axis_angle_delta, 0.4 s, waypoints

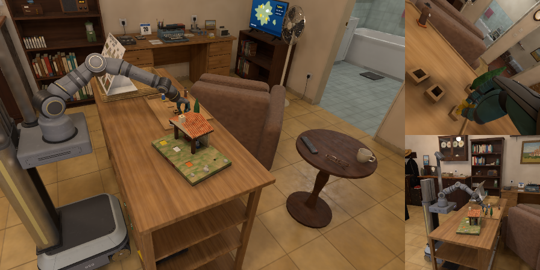R 666 -31 64, 0 0 -100, 100 1 0, 5, tips 13 30 105, 18 47 106, 3 47 106. Base. Camera 208 -1117 752, 39 72 -58, 89 -45 4

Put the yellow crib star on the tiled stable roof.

position: -2.8 -4.8 12.5; rotation: -0.57 -0.62 0.54 9.1; gripper: 0.0; thumb: 0.0 0.4 -0.2; index: 0.0 -0.2 -0.1; middle: 0.0 -0.2 -0.1
base: 0.0 0.0 0.0
